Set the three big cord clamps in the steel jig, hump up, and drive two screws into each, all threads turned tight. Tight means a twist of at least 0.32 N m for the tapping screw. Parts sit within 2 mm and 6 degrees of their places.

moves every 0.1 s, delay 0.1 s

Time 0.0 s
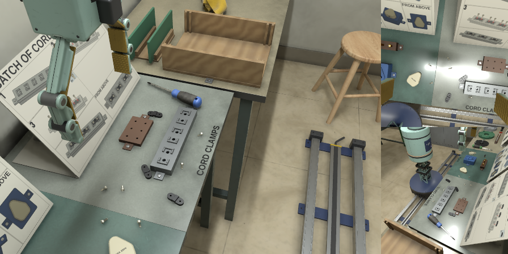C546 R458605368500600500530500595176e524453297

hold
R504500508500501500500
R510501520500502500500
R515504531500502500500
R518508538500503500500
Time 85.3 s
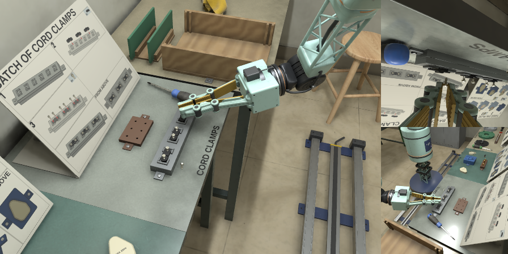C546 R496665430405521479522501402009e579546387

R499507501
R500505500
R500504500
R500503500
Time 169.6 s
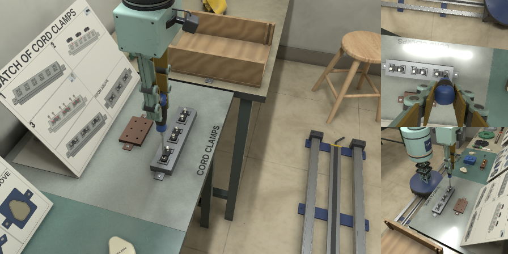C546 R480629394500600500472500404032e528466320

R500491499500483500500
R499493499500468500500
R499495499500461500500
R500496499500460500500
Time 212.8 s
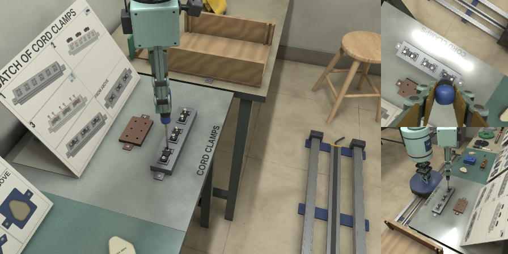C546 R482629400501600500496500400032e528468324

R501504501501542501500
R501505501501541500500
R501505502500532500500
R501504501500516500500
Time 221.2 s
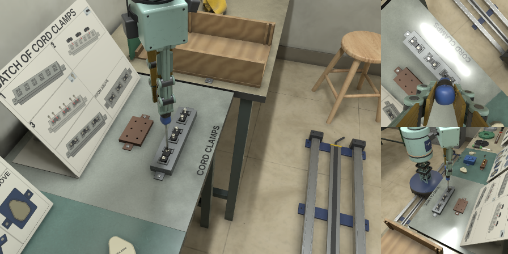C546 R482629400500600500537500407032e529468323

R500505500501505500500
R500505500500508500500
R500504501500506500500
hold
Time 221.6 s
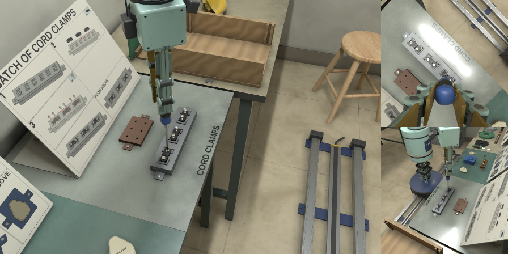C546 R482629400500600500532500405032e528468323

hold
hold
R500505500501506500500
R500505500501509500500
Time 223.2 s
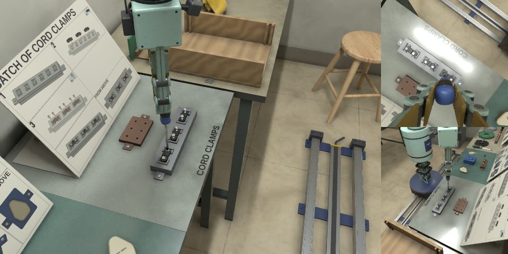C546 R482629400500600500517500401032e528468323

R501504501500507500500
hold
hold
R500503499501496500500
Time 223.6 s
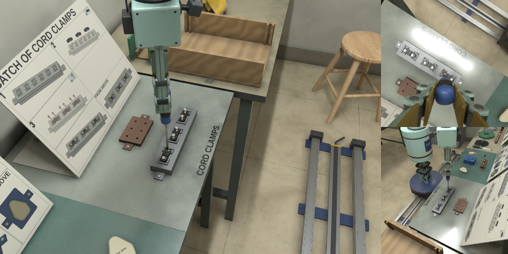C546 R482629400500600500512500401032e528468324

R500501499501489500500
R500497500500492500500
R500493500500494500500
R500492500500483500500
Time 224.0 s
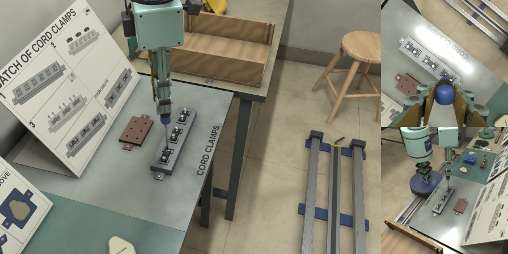C546 R482629400500600500523500403032e529467323

R501493498500468500500
R501494498500461500500
R501495499500461500500
R501497500500461499500
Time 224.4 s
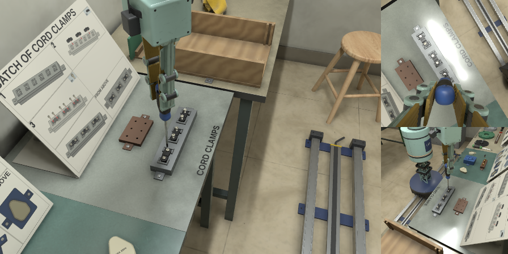C546 R482625399500600501566501425032e530465321

R502499501499461499500
R503500502499461500500
R503500504500461500500
R503500505500461500500
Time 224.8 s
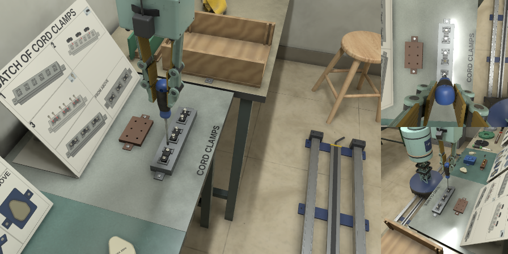C546 R483625400500600500597500476032e530466322

R503500506500461500500
R504500507500461500500
R504499508501461500500
R504499510501461500500
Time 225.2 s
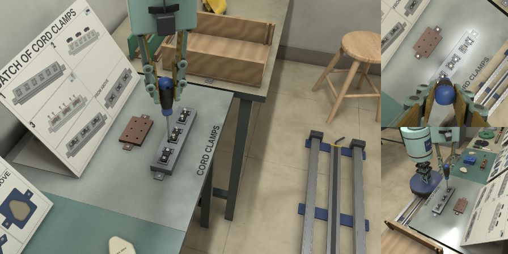C546 R485625402500600500593500536032e531467323

R504500510501461500500
R503500510500461500500
R503500509500460499500
R503500509501460499500
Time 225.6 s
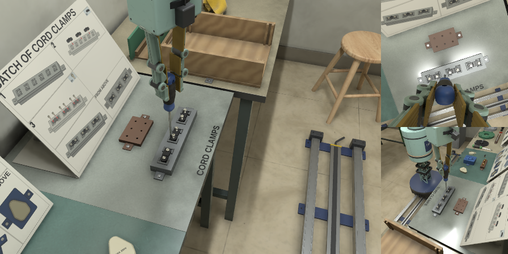C546 R486625407500600500556500583032e532468326

R502500508501461500500
R502500507501461500500
R502501507500461500500
R501501505500461500500
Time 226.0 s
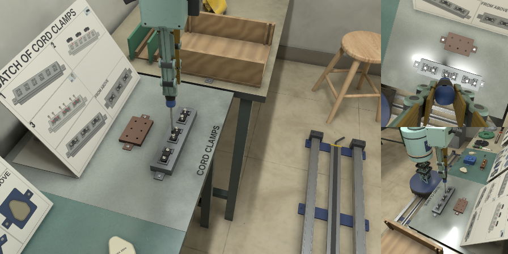C546 R487625410500600501506499600032e532469327

R500501504500461500500
R499500503501461500500
R499501503501461500500
R499501502500461500500
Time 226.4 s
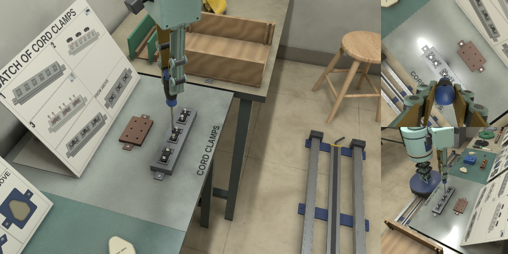C546 R487626412500600501448500586032e532470328

R499503501500466500500
R500506500500484500500
R500507500500505500500
R500505500500523500500
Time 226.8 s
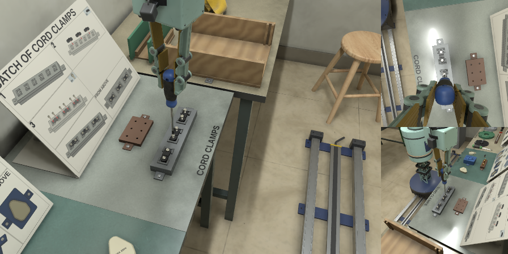C546 R487627412500600500417500556032e532471330

R501505499500535501500
R501505498501529501500
R501505499501513501500
R500505500500503500500
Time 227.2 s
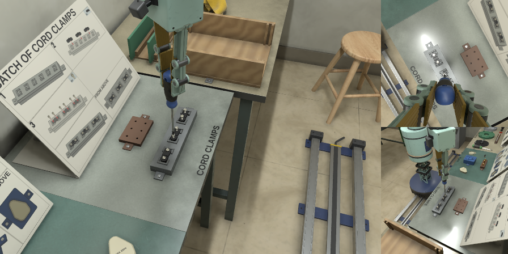C546 R487627412500600501445499584032e532471329

hold
hold
R500505499501511500500
R500505499500527500500
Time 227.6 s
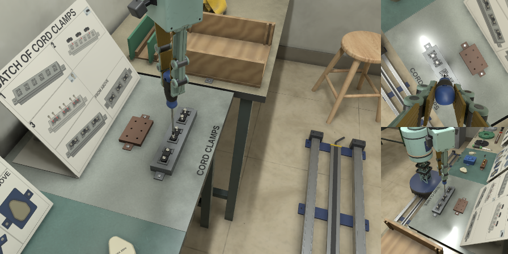C546 R487627412500600500445500584032e532471329

R500505499500535500500
R501504500500523500500
R501504499500508500500
hold
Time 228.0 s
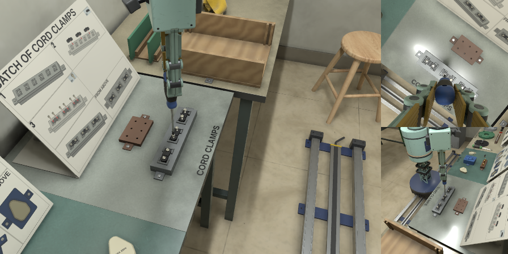C546 R487627412500600500481500598032e532471329

R500504500
R500504500500504500500
R500504499500518500500
R500504498500533500500
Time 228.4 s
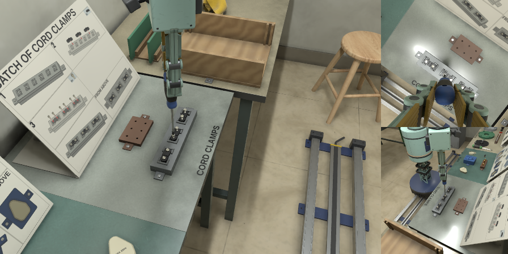C546 R487627412500600500486500599032e532471329

R500505498500540500500
R500505498500541500500
R500505498500541500500
R499505498500541500500
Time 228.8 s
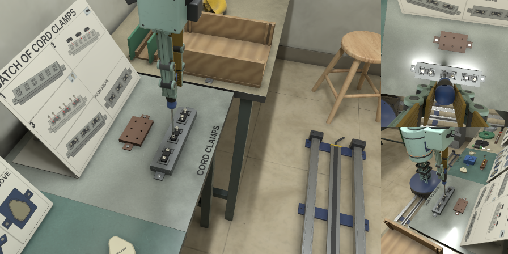C546 R487627411500600501543499590032e532470328

R499505499500541500500
R499505499500540500500
R499505499500540500500
R499505499500541500500
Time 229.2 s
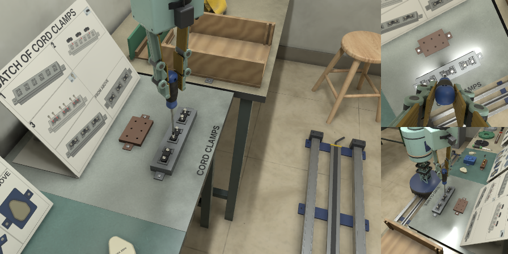C546 R487627410500600501586499550032e531470328

R499505499500541501500
R498505499500541501500
R498505499500541500500
R498505500500541500500
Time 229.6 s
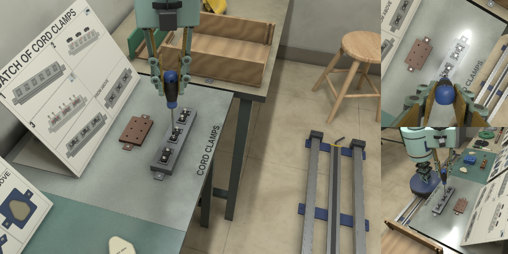C546 R486627410500600501600500492032e531471328

R499505500500541501500
R499505500500541501500
R498505501500541501500
R498505501500540501500
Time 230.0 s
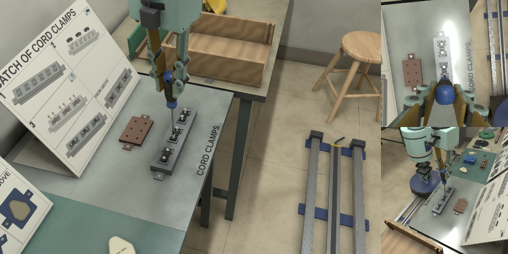C546 R486627410501600501577500437032e531471328

R499505501500540501500
R499505501500541501500
R499505501500541501500
R499505501500541501500
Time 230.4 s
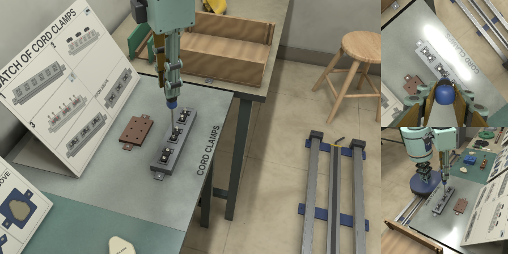C546 R485627411501600500535500406032e530471329

R500505501500542501500
R500505501500542501500
R500505501500542501500
R500505501500542501500
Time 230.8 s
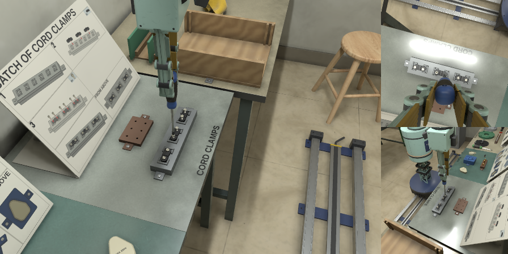C546 R485627412500600500467500406032e531472330

R500505501500537501500
R500505500500522501500
hold
hold
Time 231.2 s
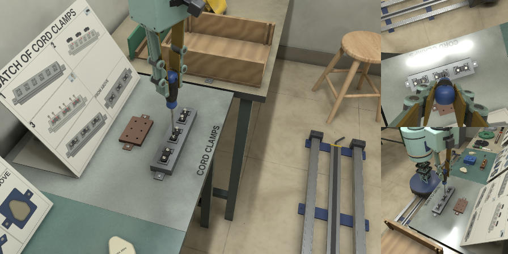C546 R485627412500600500432500427032e531472330

R500499499500496500500
R499494499500488500500
R499493499500475500500
R499496499500464500500
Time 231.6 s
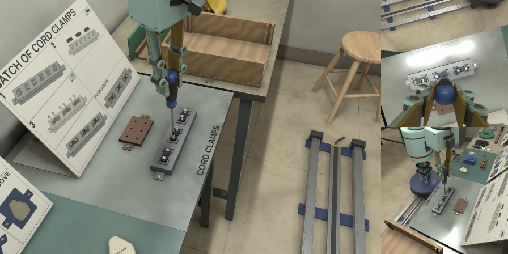C546 R485626412500600500442500418032e531471329

R499500499500460500500
R500500498500460500500
R500500498500460500500
R500500498500460500500
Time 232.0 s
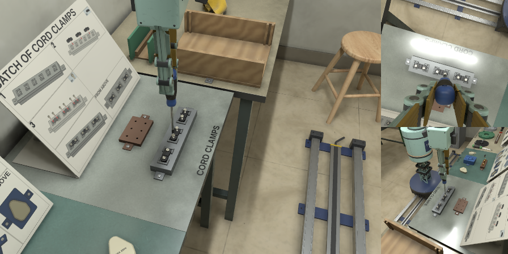C546 R485626411500600501500501400032e531470328

R500499499499460500500
R500499499499460500500
R501500499500460500500
R501500498500459500500
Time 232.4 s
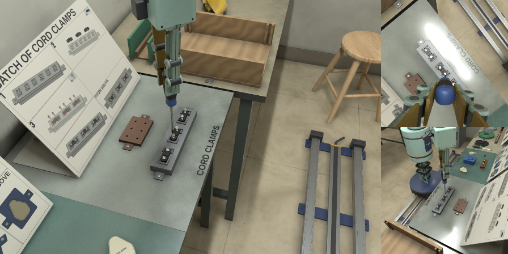C546 R485626411500600500558500418032e531470328

R501499498500459500500
R501500499500460499500
R502500500500461499500
R502500500500461500500
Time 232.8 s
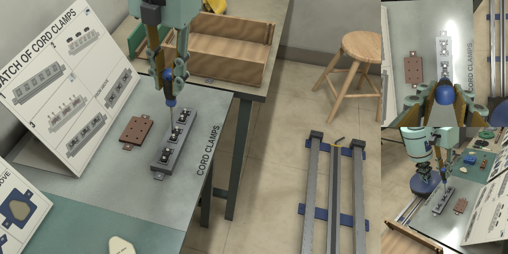C546 R486626410500600500595500468032e531470328

R502499500500461500500
R501499500500461500500
R501500500500461500500
R502500500500461500500
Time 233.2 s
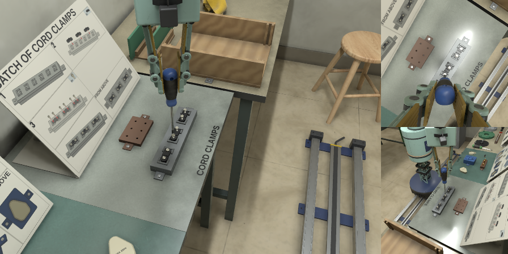C546 R486626410500600500596500527032e532470328

R502500501500461500500
R502500501500461500500
R501500501500462500500
R501499501500461500500
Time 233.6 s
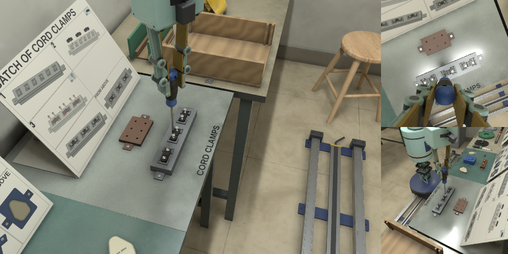C546 R487626410500600500569500572032e532470328

R501499502500461500500
R501500502500461500500
R500500502500461500500
R500500502501461500500
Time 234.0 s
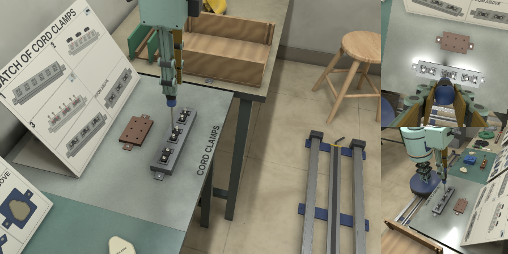C546 R487626411500600500509500600032e532470328

R500501502501461500500
R500501501500461500500
R500501501500461500500
R499501501500462500500
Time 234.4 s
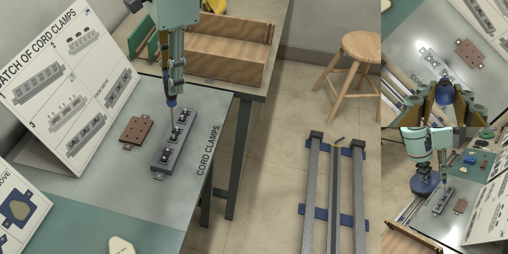C546 R487626412500600500451500587032e532470329

R499502501500461500500
R499504501500471500500
R500506501500490500500
R500506500500511500500
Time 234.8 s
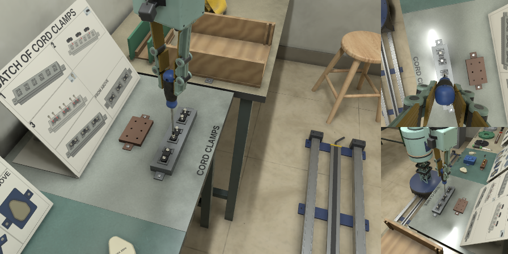C546 R487627412500600500416500555032e532471330

R501504499500528500500
R501505498501537500500
R501505498501540500500
R501505498500542500500
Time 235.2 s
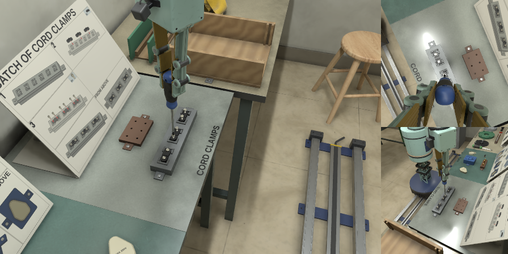C546 R487627412500600501445499584032e532471329

R501505499500542501500
R500505498500541501500
R499505498500541500500
R499505498500542500500
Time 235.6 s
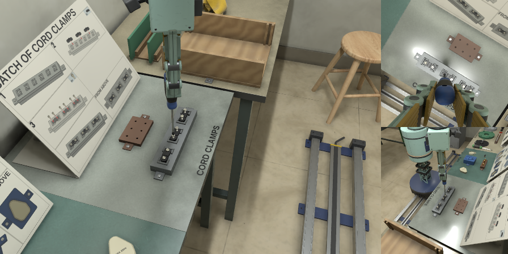C546 R487628411500600501504499600032e532471329

R500505498500542500500
R500505499500541501500
R499505499500541500500
R499505499500541500500
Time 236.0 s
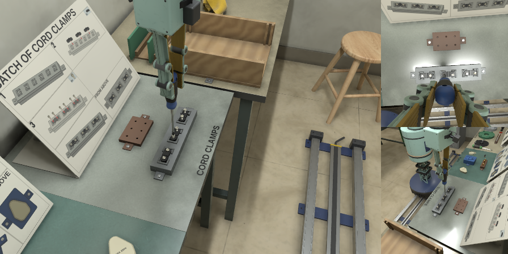C546 R487628411500600501560499580032e532470328

R499505498500542500500
R499505499500542501500
R498505499500541501500
R498505499500541500500
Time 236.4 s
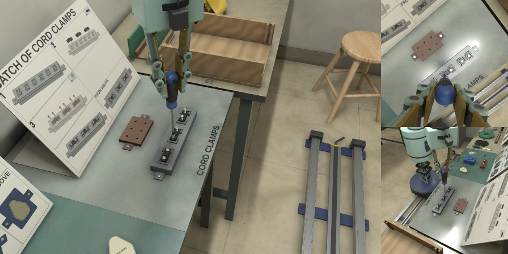C546 R487628410500600501595500530032e531470328

R498505499500541501500
R499505500500541501500
R498504501499541501500
R498505501500542501500
